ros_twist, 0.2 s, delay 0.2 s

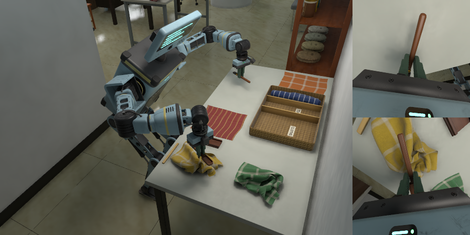R 560 -379 907, 0 1 -100, 50 86 1, 12. L 493 423 875, 0 0 -100, -55 -84 0, 13. Base. Camera 960 -1243 1825, -41 69 -60, 88 47 -7

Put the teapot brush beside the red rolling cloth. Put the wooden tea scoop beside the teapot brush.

right_twist: {linear: {x: -0.051, y: 0.190, z: 0.020}, angular: {x: -0.03, y: 0.03, z: -0.56}}
right_gripper: {position: 0.009}
left_twist: {linear: {x: -0.007, y: -0.093, z: 0.019}, angular: {x: 0.01, y: 0.00, z: -0.39}}
left_gripper: {position: 0.009}
cmd_vel: {linear: {x: 0.000, y: 0.000}, angular: {z: 0.00}}
